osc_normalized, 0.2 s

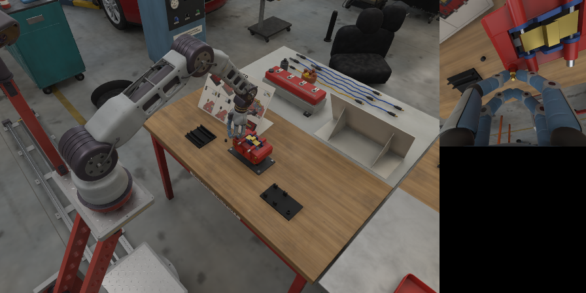R 726 1 141, -17 7 -98, -38 -92 0, 7, tips 18 -10 147, 18 12 146, -18 5 145, -18 -5 145. Base. Camera -18 -668 1149, 47 48 -74, 71 -70 -1

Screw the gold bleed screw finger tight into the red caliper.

[0.027, 0.033, 0.006, -0.004, 0.001, -0.681, 1.00, 0.000, 0.000, 0.000, 0.000, 0.000, 0.000, 0.000, 0.000, 0.000, 0.000, 0.000, 0.000, 0.000, 0.000, 0.000]
